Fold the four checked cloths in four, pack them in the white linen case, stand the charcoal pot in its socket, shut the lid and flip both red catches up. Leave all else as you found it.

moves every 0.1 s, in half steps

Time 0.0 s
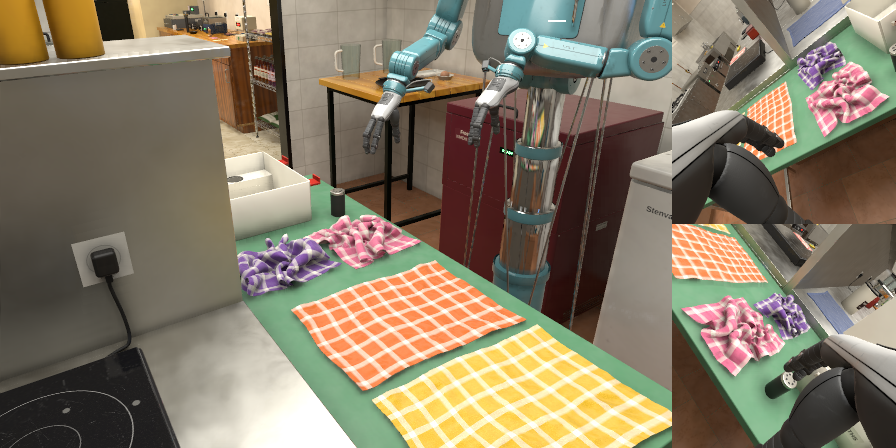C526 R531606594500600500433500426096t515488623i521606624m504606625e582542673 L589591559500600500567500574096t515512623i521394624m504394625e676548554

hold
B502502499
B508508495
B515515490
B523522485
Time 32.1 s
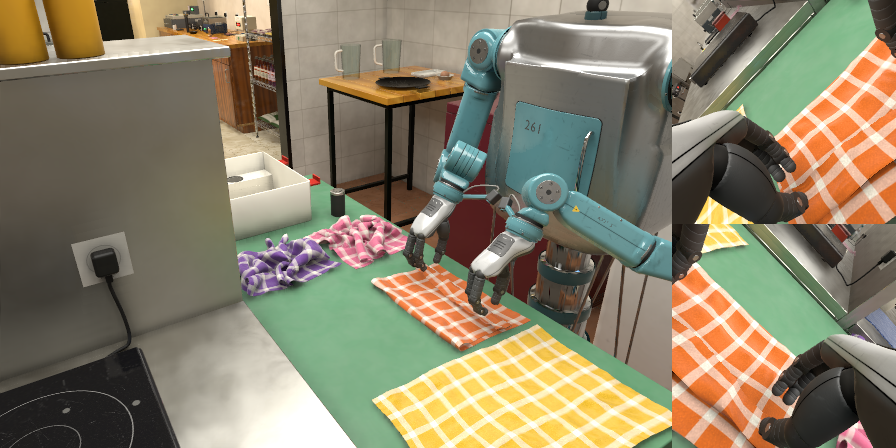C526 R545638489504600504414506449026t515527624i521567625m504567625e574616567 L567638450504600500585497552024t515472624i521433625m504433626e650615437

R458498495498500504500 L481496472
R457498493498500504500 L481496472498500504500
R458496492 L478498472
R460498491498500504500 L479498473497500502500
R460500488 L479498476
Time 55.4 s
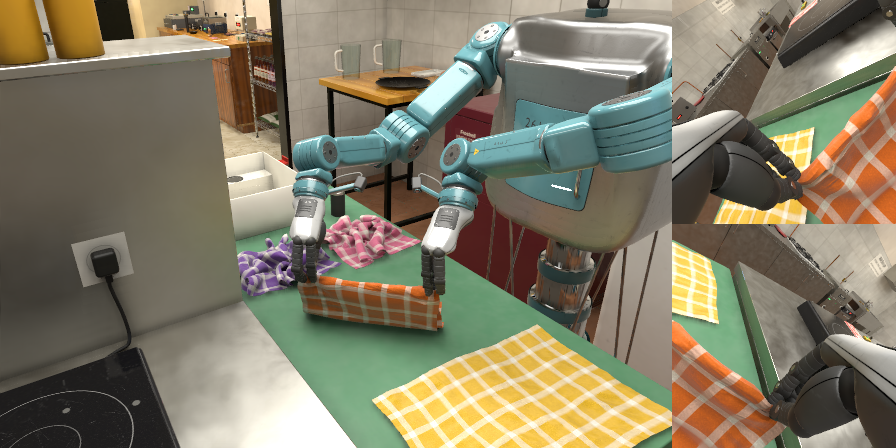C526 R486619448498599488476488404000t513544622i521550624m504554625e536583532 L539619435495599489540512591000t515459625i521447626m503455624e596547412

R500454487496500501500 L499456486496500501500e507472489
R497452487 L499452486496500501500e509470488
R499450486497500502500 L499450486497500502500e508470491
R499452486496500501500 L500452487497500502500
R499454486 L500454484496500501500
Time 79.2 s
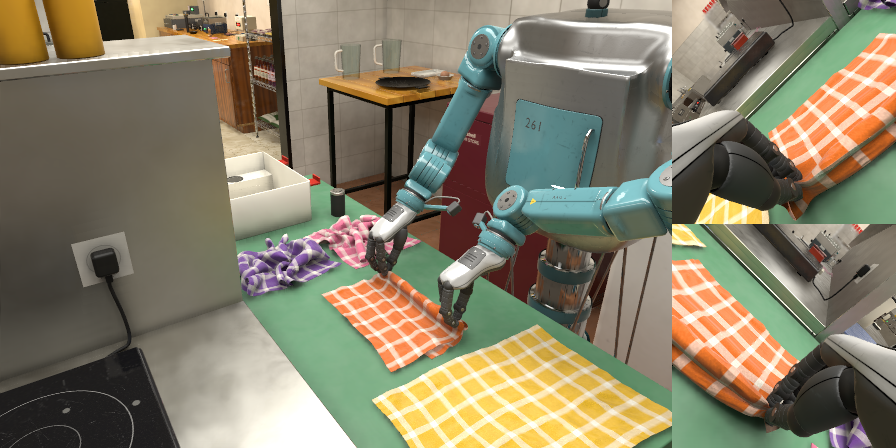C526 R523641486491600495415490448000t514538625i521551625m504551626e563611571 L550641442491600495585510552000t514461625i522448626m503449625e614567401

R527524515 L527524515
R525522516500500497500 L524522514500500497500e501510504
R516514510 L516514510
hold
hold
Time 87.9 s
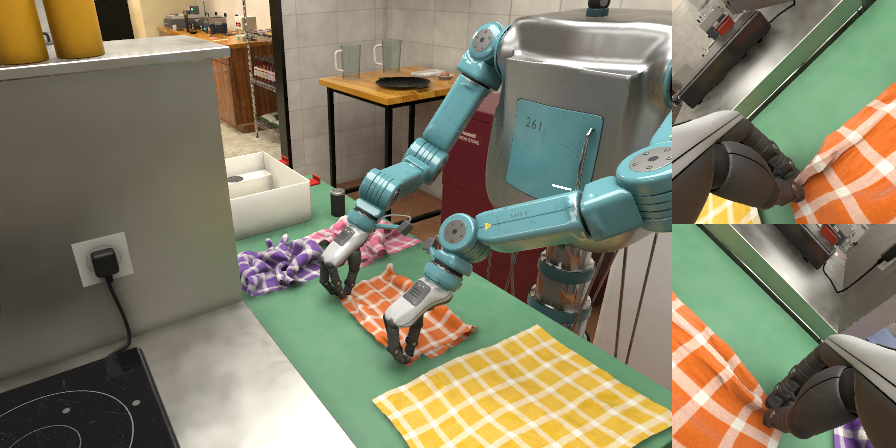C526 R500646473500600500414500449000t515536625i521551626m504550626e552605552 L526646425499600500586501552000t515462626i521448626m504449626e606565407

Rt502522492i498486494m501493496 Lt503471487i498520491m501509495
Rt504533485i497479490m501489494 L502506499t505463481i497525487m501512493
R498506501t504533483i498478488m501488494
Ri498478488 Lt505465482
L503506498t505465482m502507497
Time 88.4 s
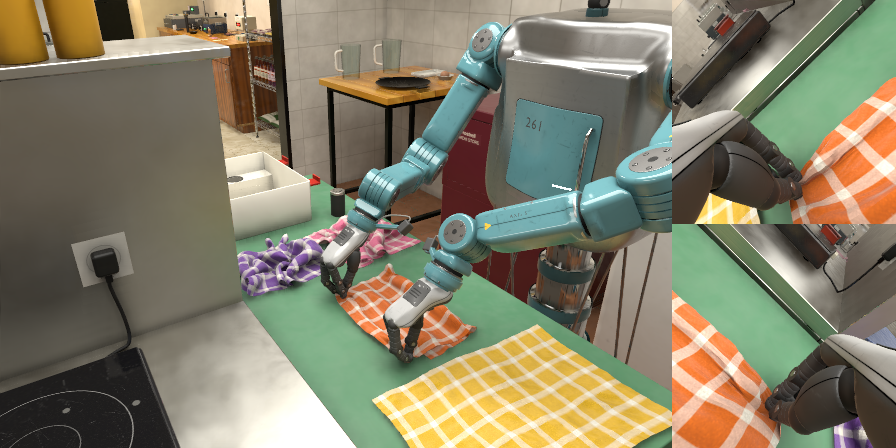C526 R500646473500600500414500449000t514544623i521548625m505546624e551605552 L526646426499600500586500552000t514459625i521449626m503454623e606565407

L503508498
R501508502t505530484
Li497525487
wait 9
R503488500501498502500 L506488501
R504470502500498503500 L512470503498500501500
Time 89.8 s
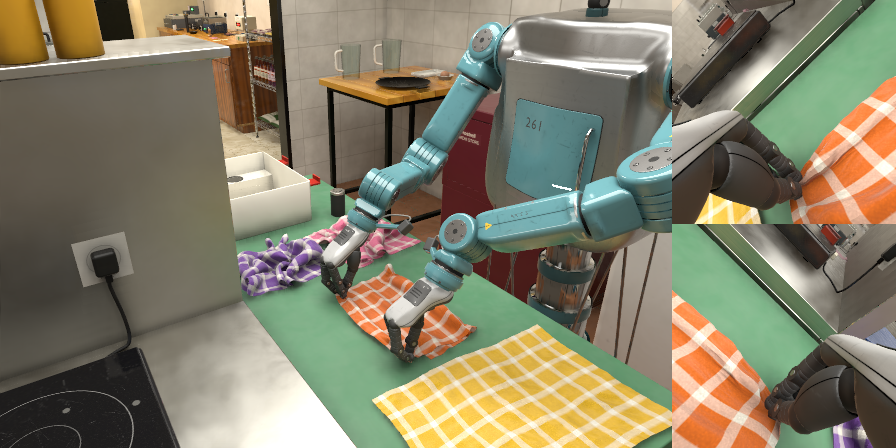C526 R500645473500600500415500448000t514545623i522548625m505546624e551605552 L527645426500600500586500552000t514459625i521449626m503454623e606565406

R505456503497500505500 L512456506495500504500t505465482m502507496
R505454503497500505500 L512452506495500504500
R504454502497500505500 L508452507498500504500
R504454502497500505500 L507454505498500504500
R507454502497500505500t501502499i499499499m499503500 L507456505497500505500e506474488
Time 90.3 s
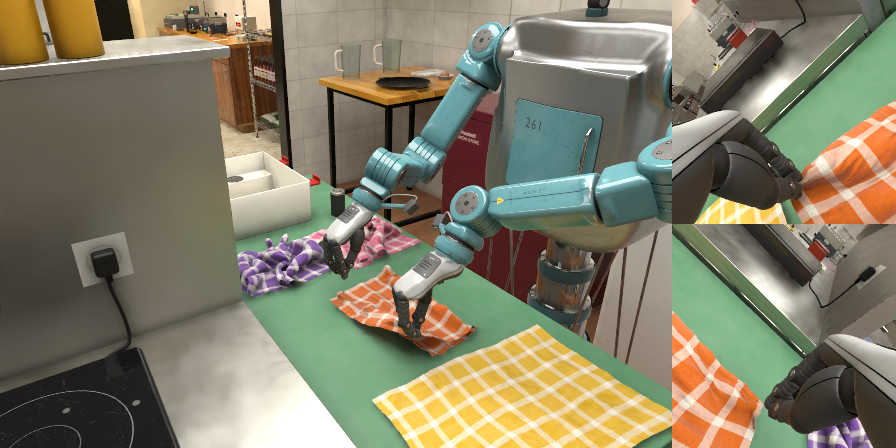C526 R501633474495600497415494448000t514545623i522548625m505546624e551605554 L529633427496600497585505552000t514459625i521449626m503454623e609560402

R507454502498500507500 L508454504495500507500e506474488
R504454502498500507500t502515494i498489495m500498498 L507454502495500507500e507474487
R504454502497500505500t504524488i497482491m500494496 L505454503496500508500
R505454503495500507500t502516493i498487494m500497498 L505454503497500505500
R507454502496500508500t501506497i498493497m499500500 L502452503497500505500
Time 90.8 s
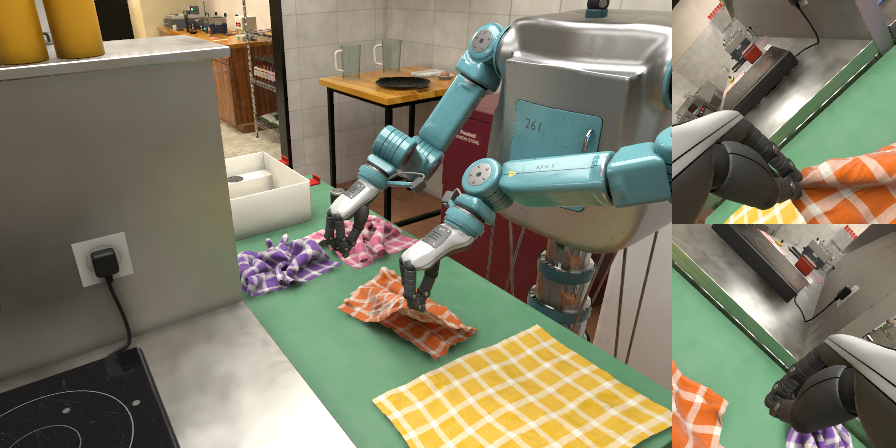C526 R502621475489599493415487448000t514547622i522550625m504548624e549605555 L531621428489599493585513551000t514459625i521449626m503454623e611554399

R505454503496500508500t500498501i499499500m500502502 L504454505495500507500
R504452502495500507500t501498500 L502454503496500508500
R504452502497500505500t500499500m500502501 L504454502496500508500
R506454501497500505500i500498499 L504454502495500507500e503474495
R504454502496500508500t500500499 L502454503495500507500e502472496
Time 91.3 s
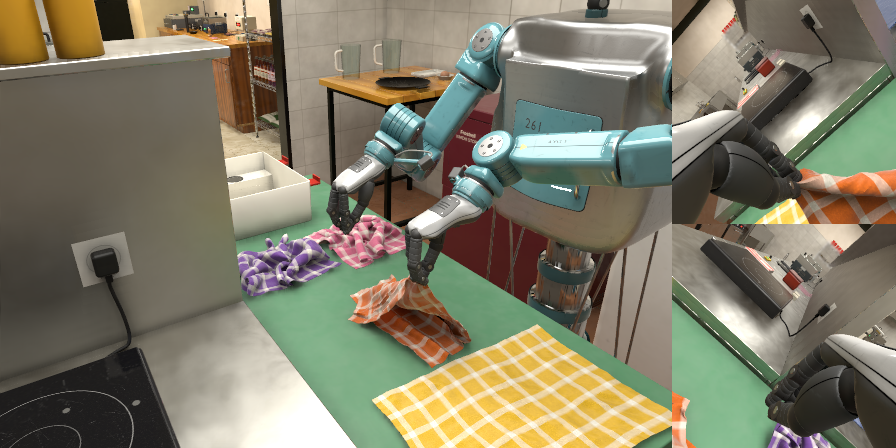C526 R504608475483598490416480449000t514543623i522551626m504550625e547603554 L532608428483598489584520551000t512455623i521450626m502454624e613548397

R502454503496500508500 L501454502497500505500
R501454502495500507500 L501454502497500505500t506474486
R502456499495500507500e485486494 L500454500495500507500
R500454497495500507500m500499500 L500456500495500507500t503502501i500499500m502499500
R499454498498500507500 L499456498496500508500t503503502i500497501m502498501
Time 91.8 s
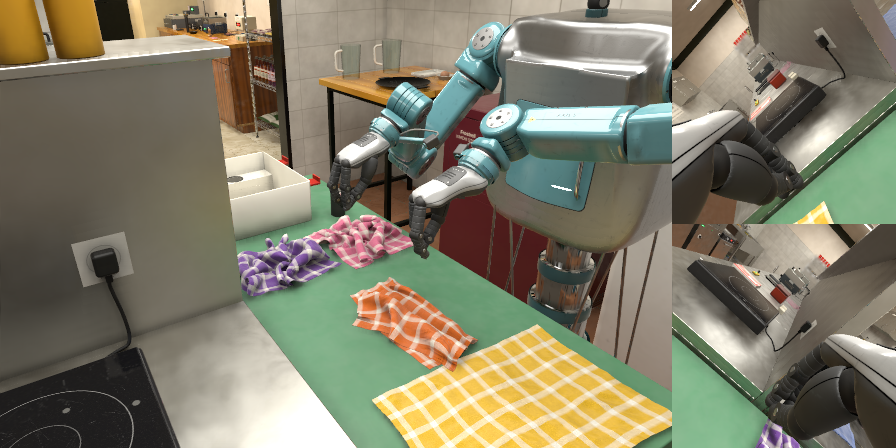C526 R504596475476596485418472450000t514543622i522551625m504550625e544600552 L532596429477596485583527550000t512451622i521454624m502452625e614543396

R497456500498500507500 L496456498496500508500t503499500i500500499m502500500
R496456498496500508500 L495454497496500508500t504491496i499508497m501504498e503478498
R495454497495500507500m500499499 L493454498495500507500t502496497i500505498m500502498e503474498
R493454495495500507500 L492456496495500507500t501499498i500502499m500501499e501476502
R491454495495500507500 L491456495495500507500t500506501i500497501m499498501
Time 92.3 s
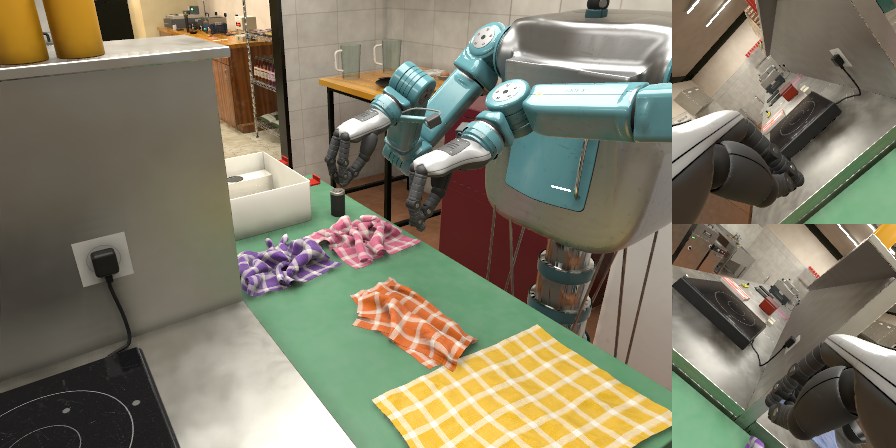C526 R502584474470594482420465451000t514542622i522551625m503550625e541596549 L530584428471594482580535548000t513451622i522453624m504451624e615537396

R489456493496500508500m501499500 L491456495496500508500t500505501i501496502
R489458493496500508500 L489456493496500508500t500504500i501497501
R487456493496500508500i500498500 L487456493495500507500i501498501
R487456493495500507500t501502500 L487456493495500507500t499504500
R488456491495500507500 L487456493496500508500i501498501m499498502e503480500
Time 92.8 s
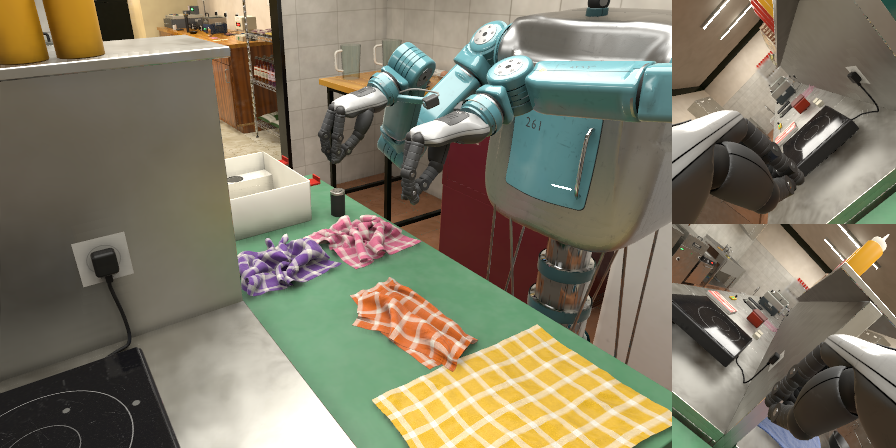C526 R499572472464591479423458453000t514542623i522551626m504550625e537591545 L527572426465591478578542547000t513453621i523452625m503451624e615533396

R487456490495500507500i499498499 L485456491496500508500m499497502e501480502
R484456490496500508500 L484456490495500507500e500482503
R483456491496500508500e478468497 L483456491495500507500t499503500i502497501e501480504
R484458492496500508500e478468502 L484458492496500508500
R491474495497500505500 L491474495
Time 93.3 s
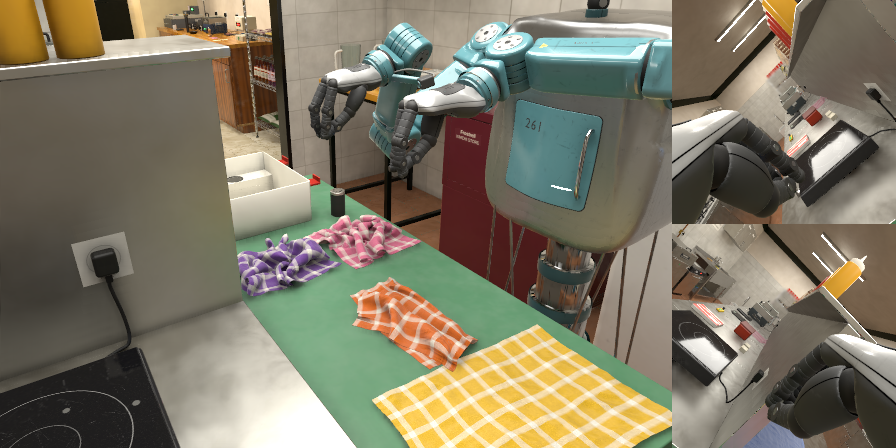C526 R495560470458587475426451454000t514542623i522551626m504550625e532584542 L522560423459587474575549545000t512455620i525450626m502448626e615528397

Lt499501501i499500500
L499500498t500490497i497508497m500504498
R500500500 Lt501479490i496516492m501508495
Lt502477488i497517492m501509495
Lt502486493i501510496m502506497
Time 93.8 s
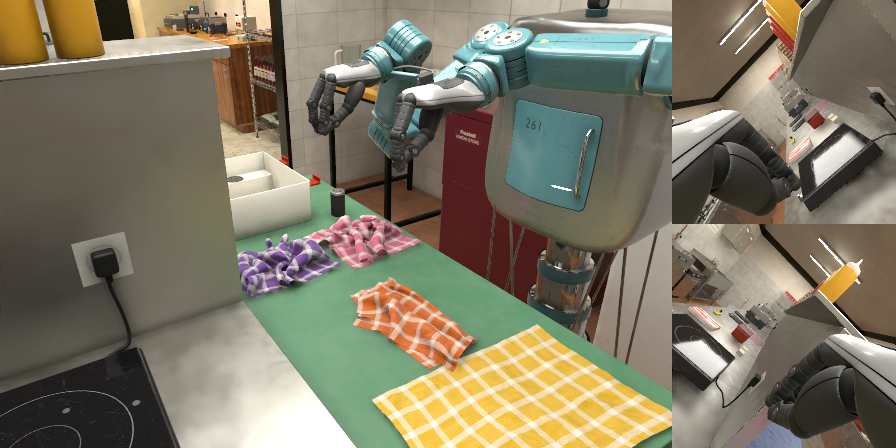C526 R494559469457587474426450455000t514542623i522551626m504550625e532584542 L522559423458587474574549545000t509452620i518455623m501447626e615527397

Lt503493497i505502500m502505498
Lt501502500i504497501m501503499
Lt499506502i500493503m501501500
Lt499505501
Lt499503501m501501500
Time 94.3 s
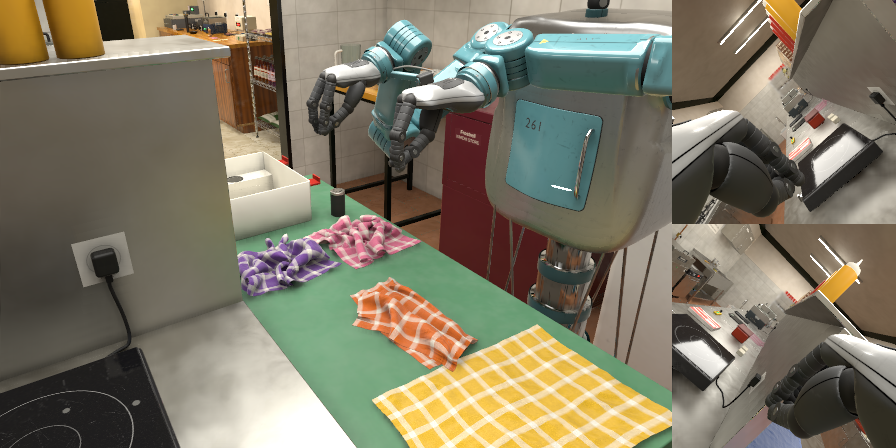C526 R494559469457587474426450455000t514542623i522551626m504550625e532584542 L522559423458587474575549545000t511454620i523452625m502448627e615527397

R505516496502496496500t500499500i500501500m500502500 L507516502502502496500t499505501i500496501m501499500
R513544490507488492500t500488501i501512502m499512501 L518544506505502491500t499515503i501488503m500490501
R519564485510484490500t500477501i501523501m499525502 L525564509507504487500t499526502i500477502m499479501
R519570482511482489500t500476501i500521501m500525501 L526570510507504487500t500526501i499477500m499475501
R518570484510482487500i499516499m500515499 L524570511507504487500t502517500i499483499m501484498e507524492
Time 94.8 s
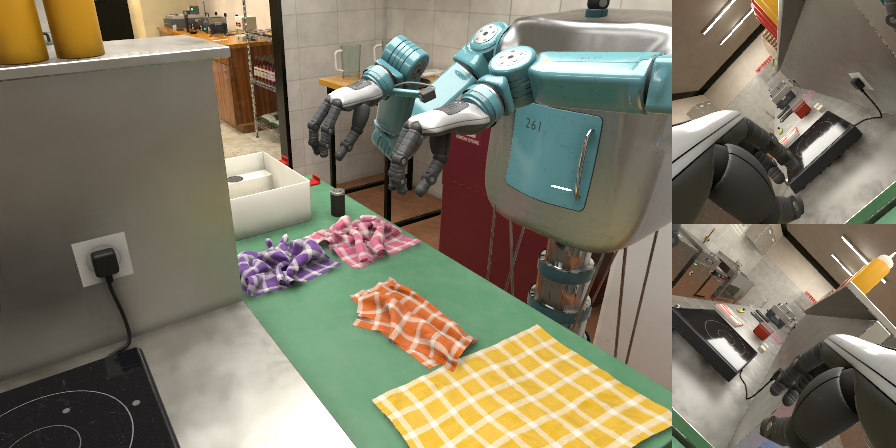C526 R498571467466591476428458444033t514523624i523570627m503572627e534588544 L526571425464591479579541545032t510477623i524431628m501429628e617532395

R517572486510482487500 L523572510509504485500i499492498e507524492
R517572486510482487500t501498500m500501499 L520572510509504485500t502502501i499497499m502499499e507526492
R518572484512482486500i500501499 L519572508509506485500t502500501m501500500e505526496
R516570485510482487500 L515570506507506487500i499500500e503524498
R516572485511482489500i499499499 L514572504507504487500
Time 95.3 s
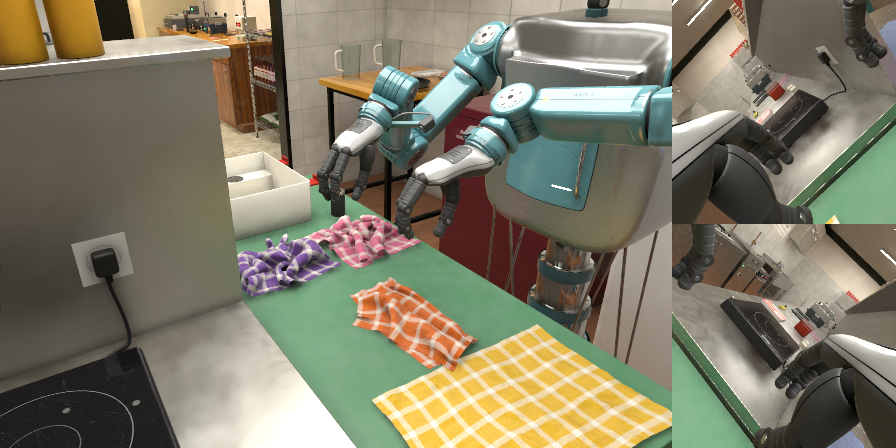C526 R503590463481596481434473430046t515516624i522577625m504577626e538593547 L532590427476596487586527544047t513485624i522423626m503422626e618539394

R514574486511482489500 L512574506506504485500
R515570483511484489500 L509572505507504487500t501499501
R515572483511484491500 L507572505507504487500
R515572483511484491500 L507572505507504487500t502499500i499500499m501501499e492524506
R512572486511486491500 L507572505506504485500
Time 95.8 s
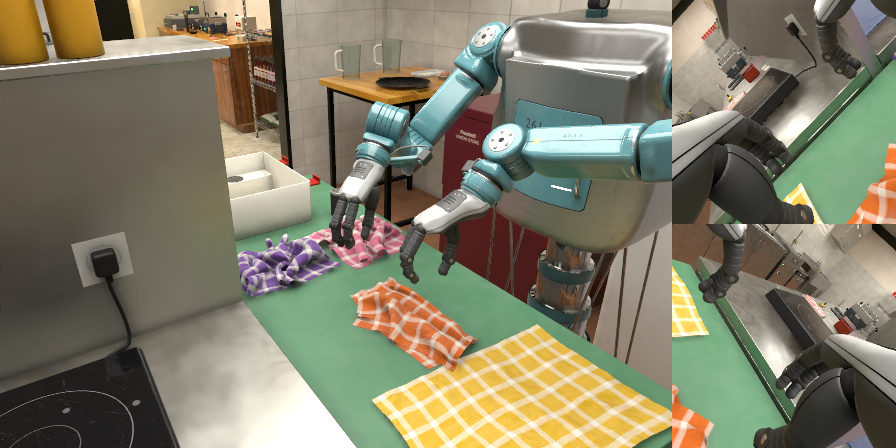C526 R508609459492599489444487418046t515516624i521577625m504577626e541596547 L535609429488599494590513542045t514484624i521423626m504423626e617547394

R513572487512486493500 L505572503506504485500t501500500
R513574487512484493500 L504574502506504488500
R513574484513484490500e492492493 L503574500506502488500
R509558488509490493500e485486497 L501558502505502491500
R502528496e490490500 L500528500
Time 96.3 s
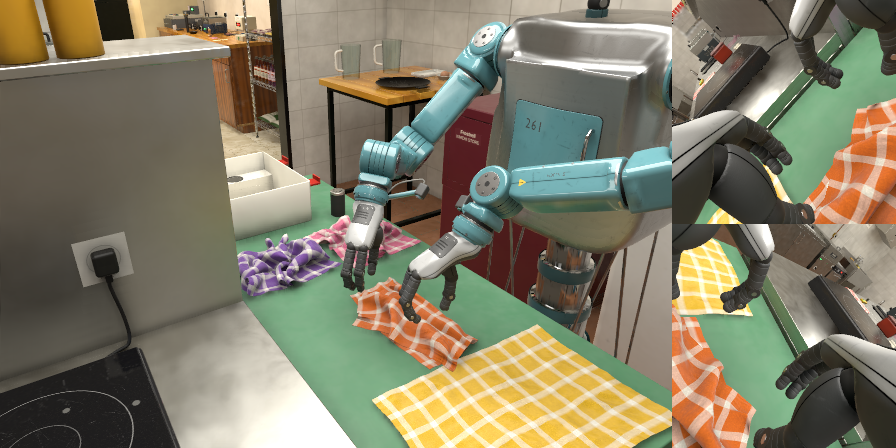C526 R511628456500600500454500411046t515516624i521577625m504577626e541596546 L536628430500600500592500540045t515484624i521423625m504423625e614555397

R500506500500498500500
hold
R500498500
R500500500500502500500t500503500i500498500m500496499
R503512498500508500500t500505500i500496500
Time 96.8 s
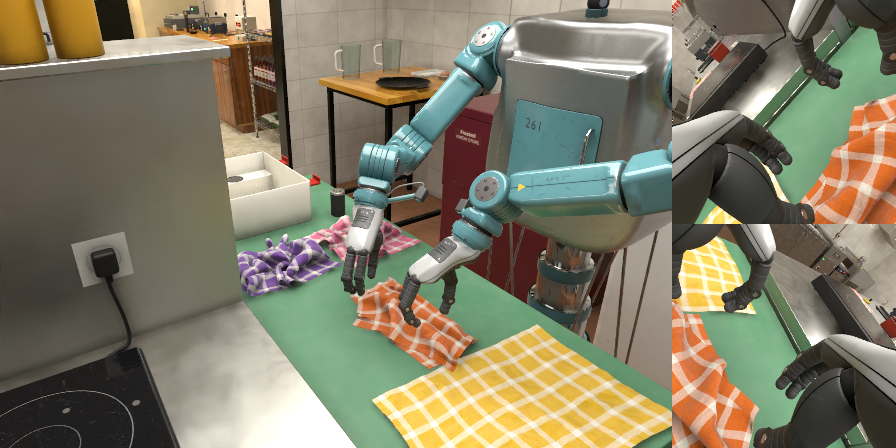C526 R511629456500600500455500411044t515517624i521576625m504576625e540595546 L536629430500600500592500539045t515484624i521423625m504423625e614555397

R505524493500514500500t500501500i500500501m500499500
R507530492500518500500t501507499i500496500m500498500
R505530493500518500500t500501500i500498500
R502530496500516500500t500505499i500496499
R502530499500512500500t501511498i500492498m500496499
